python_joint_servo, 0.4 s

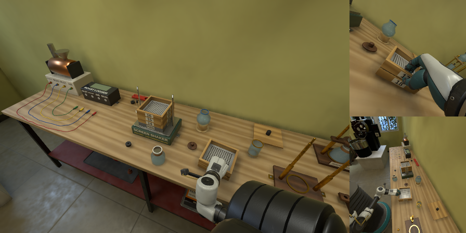R joints -33 24 109 -47 -75 101, 237 -484 59, 14 -45 -88, 27 -84 47, 8, tips 15 34 124, 24 57 125, 6 58 125, -10 40 63, -21 40 57. Torso joints 399. Base. Head -42 40. Camera 58 -62 730, 56 -51 -65, -67 -74 0
arm.servo_j([-0.584, 0.426, 1.895, -0.821, -1.301, 1.769])
arm.gripper.move(0.008)
arm.move_thumb(0.015, 0.034, 0.124)
arm.move_index(0.024, 0.057, 0.125)
arm.move_middle(0.006, 0.058, 0.125)
arm.move_ring(-0.010, 0.040, 0.063)
arm.move_little(-0.021, 0.040, 0.057)
torso.move(0.399)
base.move(0.000, 0.000, 0.000)
head.move(-0.733, 0.698)

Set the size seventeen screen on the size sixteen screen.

arm.servo_j([-0.609, 0.479, 1.998, -0.770, -1.379, 1.731])
arm.gripper.move(0.000)
arm.move_thumb(0.016, 0.048, 0.120)
arm.move_index(0.022, 0.050, 0.123)
arm.move_middle(0.006, 0.049, 0.122)
arm.move_ring(-0.010, 0.040, 0.060)
arm.move_little(-0.020, 0.040, 0.055)
